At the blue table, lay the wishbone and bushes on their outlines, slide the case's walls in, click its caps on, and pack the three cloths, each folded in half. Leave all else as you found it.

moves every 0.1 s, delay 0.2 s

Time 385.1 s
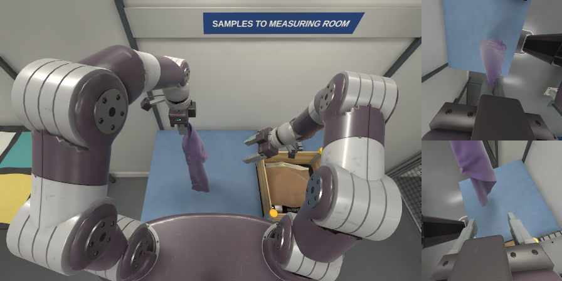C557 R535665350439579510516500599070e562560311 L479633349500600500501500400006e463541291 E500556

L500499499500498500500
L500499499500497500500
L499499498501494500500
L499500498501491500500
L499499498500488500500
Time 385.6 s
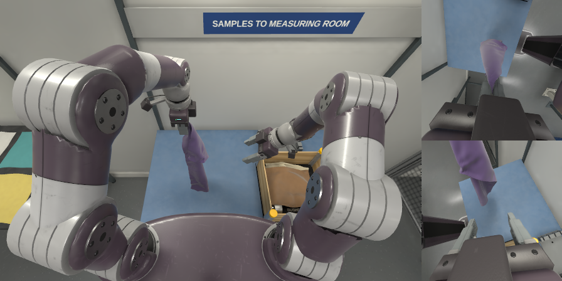C557 R535665350439579510516500599070e562560311 L479633350500600500504500400006e463541291 E500556

L500499498500486500500
L500499498500484500500
L499500497500482500500
L499499497500481500500
L499499498500481500500
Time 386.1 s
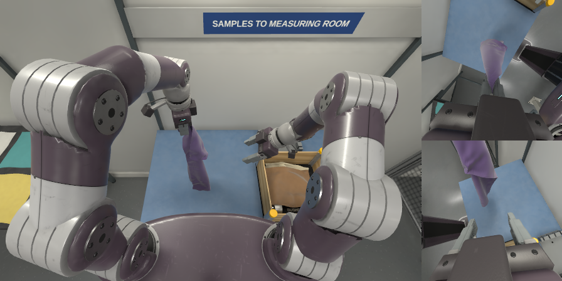C557 R535665350439579510516500599070e562560311 L479633349500600500529500404006e463541291 E500556

L500499498500481500500
L500499498500481500500
L499499498500481500500
L499499498501481500500
L499499497501481500500
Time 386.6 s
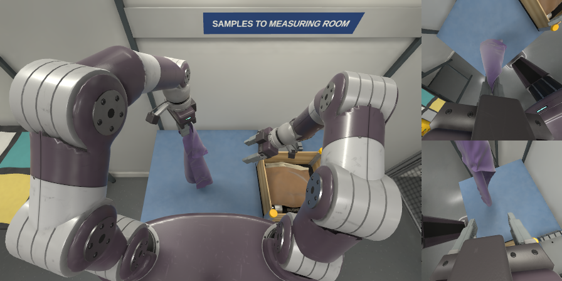C557 R535665350439579510516500599070e562560311 L479633349500600500560500420006e463541290 E500556

L500499497500481500500
L500499497500481500500
L499500498500482500500
L499500498500482500500
L499499497500481500500
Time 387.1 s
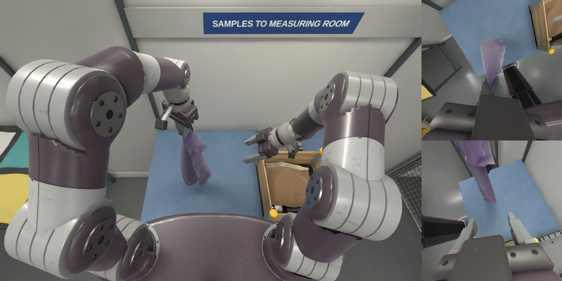C557 R535665350439579510516500599070e562560311 L479633348500600500584500446006e463541290 E500556

L500499497500481500500
L500499497500481500500
L500499498500481500500
L499499498501481500500
L499499498501481500500
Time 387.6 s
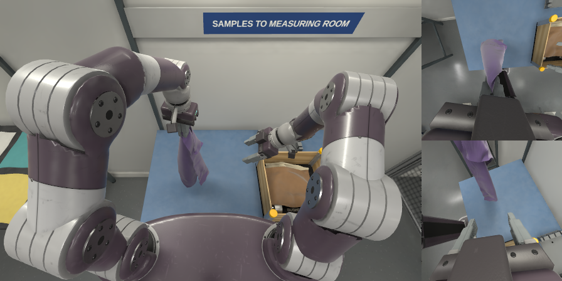C557 R535665350439579510516500599070e562560311 L479633347500600500597500478006e463541290 E500556

L499499497500481500500
L500499497500482500500
L500499498500482500500
L499499498501481500500
L499499498501481500500
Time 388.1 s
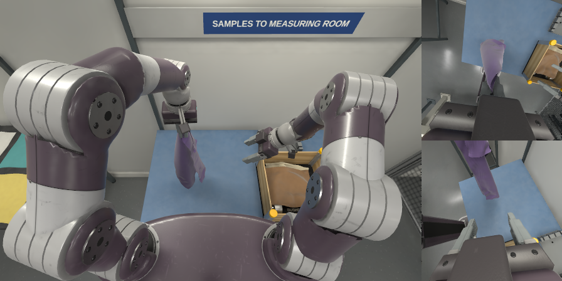C557 R535665350439579510516500599070e562560311 L480633347499600500599501512006e463541289 E500556

L499499497500481500500
L500499497500481499500
L500499497500481499500
L499500498500481500500
L499500498500482500500
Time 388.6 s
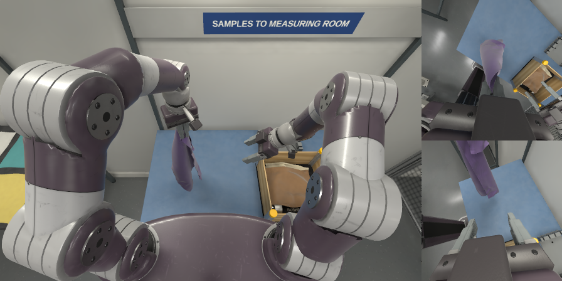C557 R535665350439579510516500599070e562560311 L480633346500600500589500546006e462540289 E500556

L500499497501482500500
L500499497501481500500
L499499497500481500500
L499499498500481500500
L499499498500482500500
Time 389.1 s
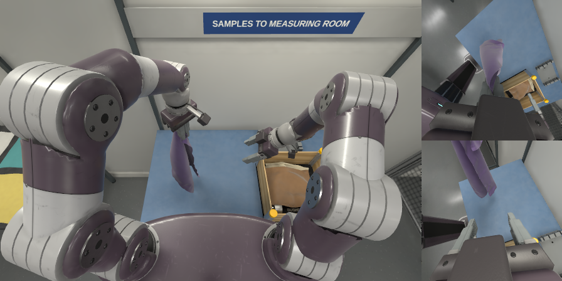C557 R535665350439579510516500599070e562560311 L480633345500600500568500573006e462540288 E500556

L499499498500483500500
L500499498500484500500
L500499498501487500500
L499499498501490500500
L499499498500493500500
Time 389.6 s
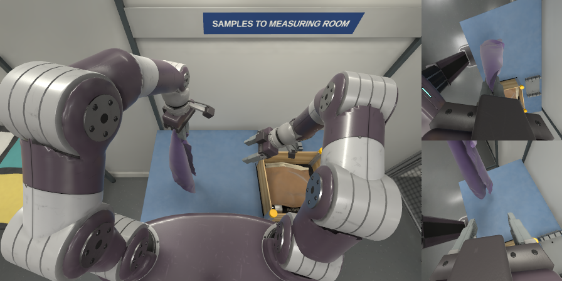C557 R535665350439579510516500599070e562560311 L479633345500600500542500591006e462540288 E500556

L500499498500495500500
hold
hold
hold
hold
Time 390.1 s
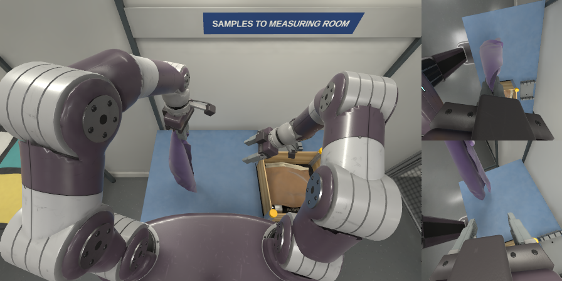C557 R535665350439579510516500599070e562560311 L480633345500600500533500595006e462540287 E500556

hold
hold
hold
hold
hold
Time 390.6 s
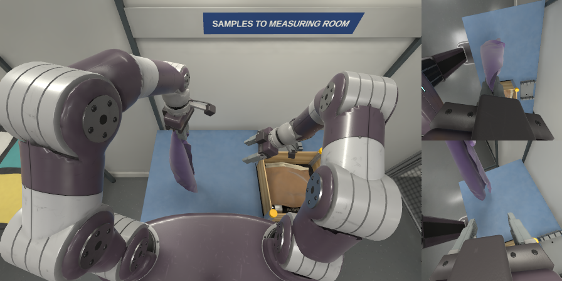C557 R535665350439579510516500599070e562560311 L480633345500600500533500594006e462540287 E500556

hold
hold
hold
hold
hold
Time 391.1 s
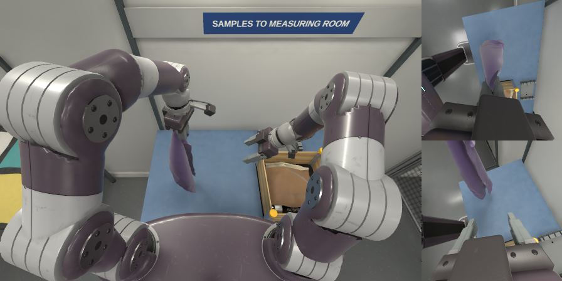C557 R535665350439579510516500599070e562560311 L480633345500600500533500594006e462540287 E500556

hold
hold
hold
hold
hold
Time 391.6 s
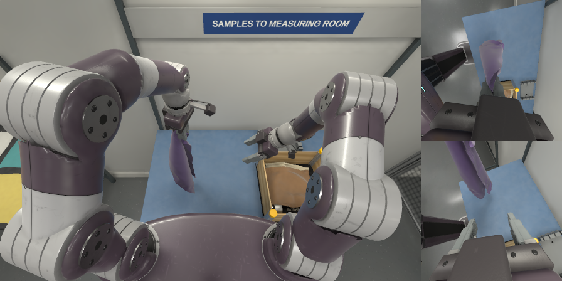C557 R535665350439579510516500599070e562560311 L480633345500600500533500594006e462540287 E500556

hold
hold
hold
hold
hold
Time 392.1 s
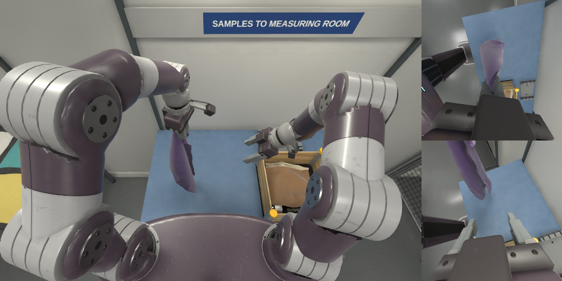C557 R535665350439579510516500599070e562560311 L480633345500600500533500594006e462540287 E500556

hold
hold
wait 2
R499501500 L499502499
R499503501500500501497 L500505498
R498507503 L501511498500501500500
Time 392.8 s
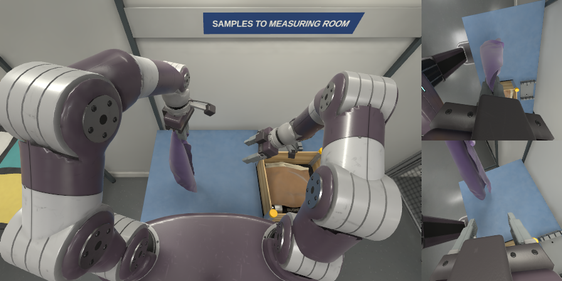C557 R535665350439579510516500599070e562560311 L480633345500600500533500594006e462540287 E500556

R497511505500500501497 L502516498500502500500
R496514507500501501500 L502520497500502500500
R496516507500501502497 L502522496500502500500
R495517507501501502500 L503523497500502500500
R495516508501501502500 L503524499500502500500
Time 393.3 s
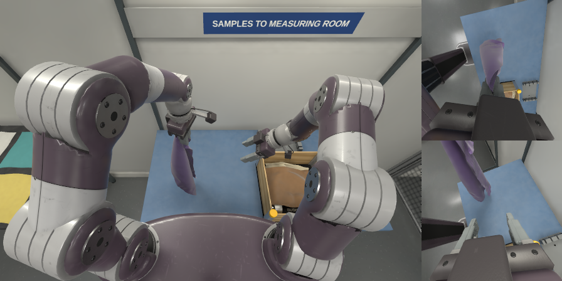C557 R533671353437577510517501599061e562564315 L480641344500600500535500594006e463542290 E500556

R495515509501501502500e501516515 L503523502500502500500e503507508
R495515509501501502500e501508509 L502522505500502500500e506510517
R494515510501501502500e499518511 L502521509500502500500
R494514511501501502500e499517511 L502520511500502499500
R493514511501501502500 L503520512501502499500
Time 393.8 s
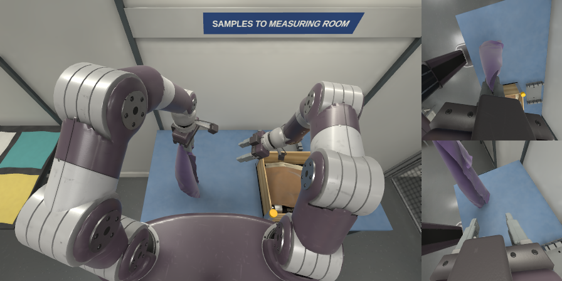C557 R531680358435575512518500598061e563574322 L482654346499600499539501592006e466547298 E500556

R493514511501501502500 L503519513501502500500
R492514511501501503500 L502519513
R492513511 L502517514500501500500
R490513512500501502500 L502514517501501500500
R488513512501501502500 L502510519501502500500
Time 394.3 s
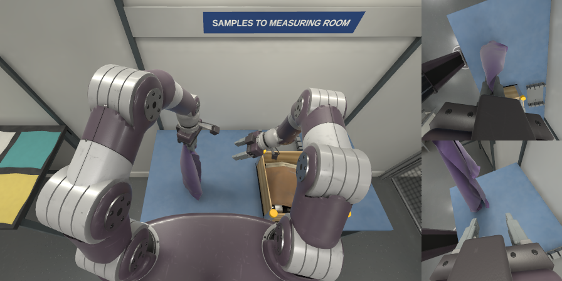C557 R527687365431571513519500598061e562582327 L484664353499600499542501591006e469555307 E500556

R486514513 L502508521
R486514513501501501500 L502506522
R485513513 L501504522501501499500
R485513513501501501500 L501503523
R485513513501501502500 L501504523500501500500
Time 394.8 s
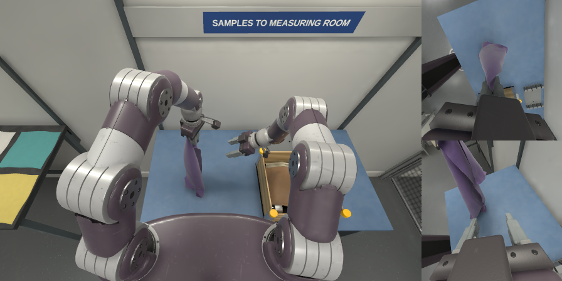C557 R520695372429569514520501598061e558592332 L485669364500600500544501590006e471563316 E500556

R486513513 L502504522
R487512512 L502503520501501500500
R488509511501501501500 L502503517
R492506507 L501502512
R495503503 L500500507
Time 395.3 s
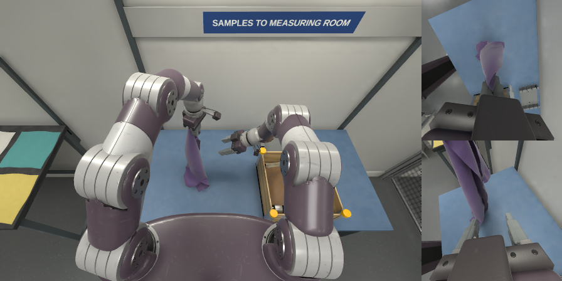C557 R513702379428568515520501598061e554602335 L486672376500600499546501589006e471570323 E500556

R498501500
L500499499
hold
hold
hold
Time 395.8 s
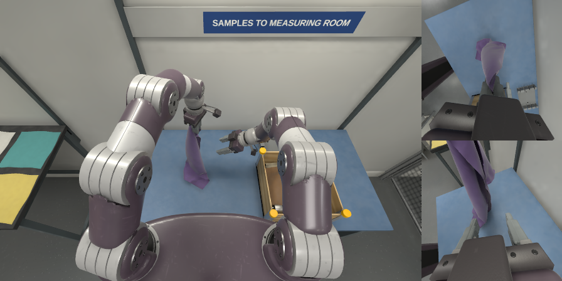C557 R511704381427567516521500598061e552606335 L486672379500600500546500589006e472573325 E500556

R499499499
hold
hold
hold
hold
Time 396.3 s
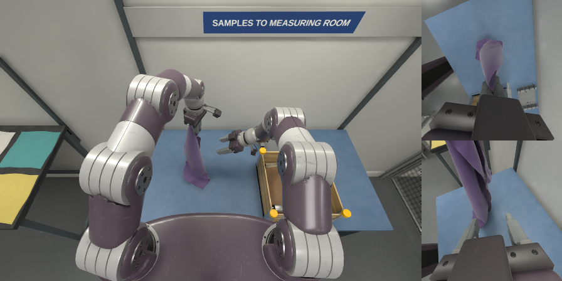C557 R511704381428567516521500598061e552606335 L486672379500600500546500589006e472573325 E500556

hold
hold
hold
hold
hold
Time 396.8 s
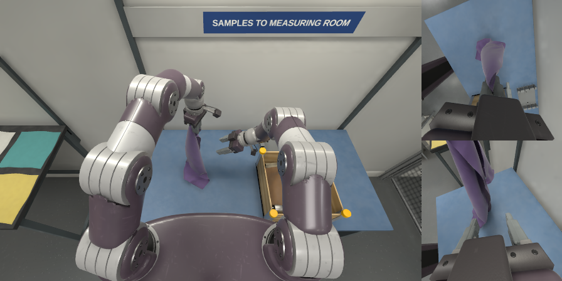C557 R511704381428567516521500598061e552606335 L486672379500600500546500589006e472573325 E500556

hold
hold
hold
hold
hold
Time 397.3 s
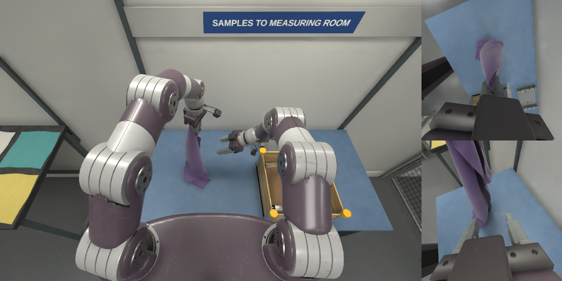C557 R511704381428567516521500598061e552606335 L486672379500600500546500589006e472573325 E500556

R498501501500501501500
R495503504
R491508509500503502500
R488511513501504502500
R484515517502506503500
R481517520502506504500
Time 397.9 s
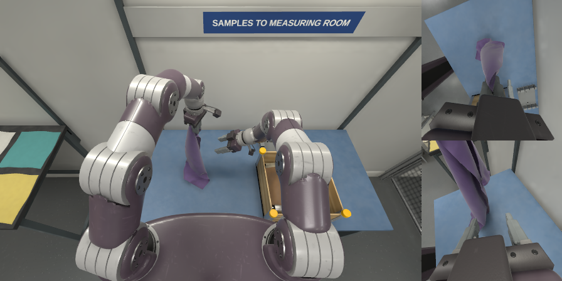C557 R508706384426566517524501597061e551609336 L486672379500600500546500589006e472573325 E500556

R481518521502507504500
R481517520502507504500
R481514518501506503500
R480510515501504502500
R480505512
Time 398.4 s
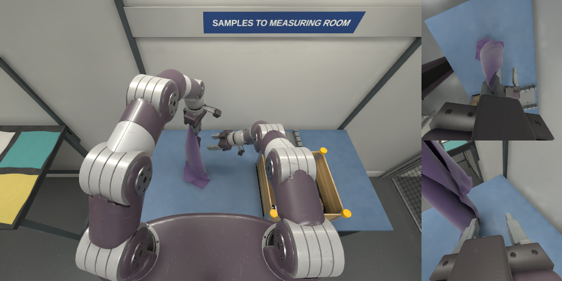C557 R499715394424560527534501594061e546625336 L486672379500600500546500589006e472573325 E500556

R478502508
R478500507501501500500
R479500506
R482500502
R485500497
